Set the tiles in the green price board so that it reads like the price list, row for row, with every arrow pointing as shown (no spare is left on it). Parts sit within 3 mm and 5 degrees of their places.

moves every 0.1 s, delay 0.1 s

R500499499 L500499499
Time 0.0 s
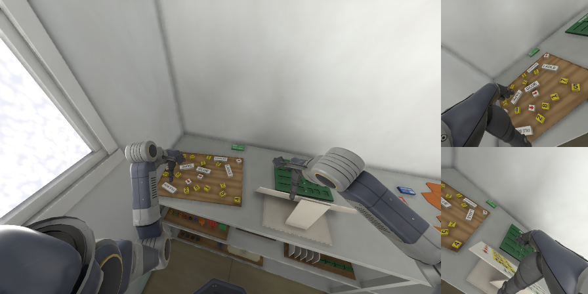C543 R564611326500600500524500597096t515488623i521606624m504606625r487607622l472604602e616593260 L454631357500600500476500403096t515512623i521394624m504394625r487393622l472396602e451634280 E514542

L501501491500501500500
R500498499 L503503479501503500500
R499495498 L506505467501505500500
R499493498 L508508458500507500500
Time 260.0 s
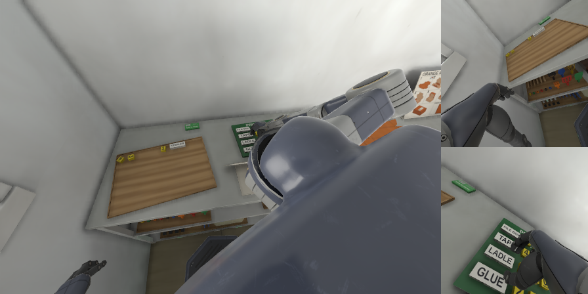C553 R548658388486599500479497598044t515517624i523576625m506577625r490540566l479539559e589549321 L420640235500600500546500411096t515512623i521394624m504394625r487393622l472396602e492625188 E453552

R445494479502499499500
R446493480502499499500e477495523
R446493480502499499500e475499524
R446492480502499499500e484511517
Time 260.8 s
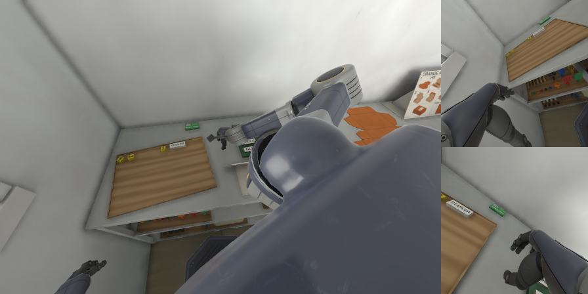C553 R501651372489599505477492597044t515517624i523576625m506577625r490540566l479539560e575554336 L420640236500600500546500411096t515512623i521394624m504394625r487393622l472396602e492625188 E453552

R448485480503500500500e462509524
R451484481e459508521
R459485484501500500500e463505516
R470487488501501499500e469501512
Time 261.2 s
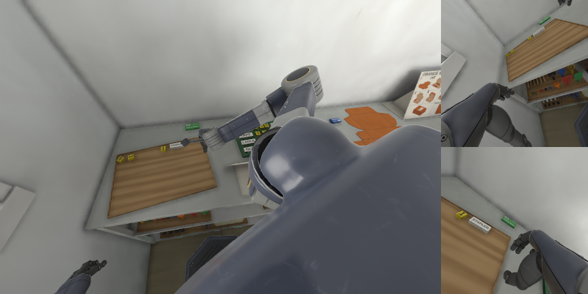C553 R479645364489599509477489597044t515517624i523576625m506577625r490540566l479539560e560558346 L421640235500600500546500411096t515512623i521394624m504394625r487393622l472396602e493625188 E453552

R484492493
hold
hold
hold
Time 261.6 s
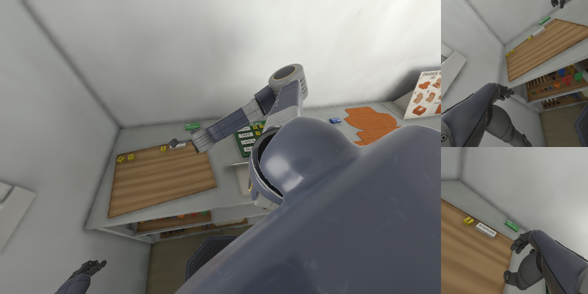C553 R473643362490599509478489597044t515517624i523576625m506577625r490540566l479539560e551559349 L421640235500600500546500411096t515512623i521394624m504394625r487393622l472396602e493625188 E453552

hold
hold
R500500500
hold
hold
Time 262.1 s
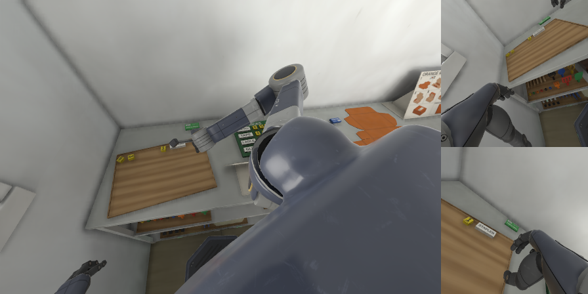C553 R473643362490599509478489597044t515517624i523576625m506577625r490540566l479539560e551559349 L421640235500600500546500411096t515512623i521394624m504394625r487393622l472396602e493625188 E453552

hold
hold
hold
hold
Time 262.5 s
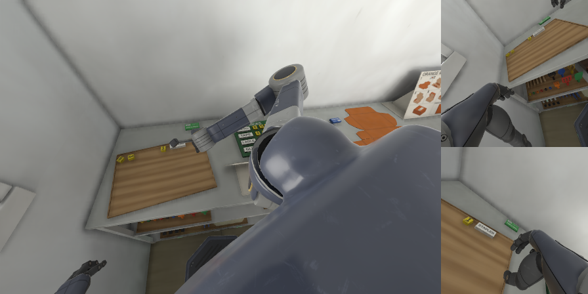C553 R473643362490599509478489597044t515517624i523576625m506577625r490540566l479539560e551559349 L421640235500600500546500411096t515512623i521394624m504394625r487393622l472396602e493625188 E453552

hold
hold
hold
hold
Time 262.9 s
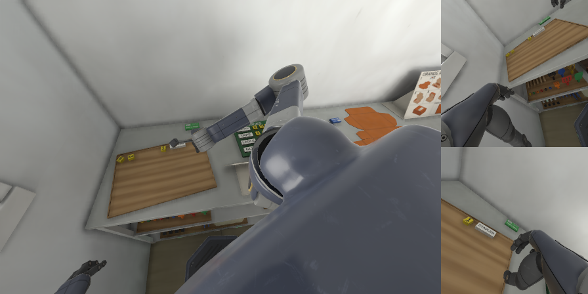C553 R473643362490599509478489597044t515517624i523576625m506577625r490540566l479539560e551559349 L421640235500600500546500411096t515512623i521394624m504394625r487393622l472396602e493625188 E453552

done
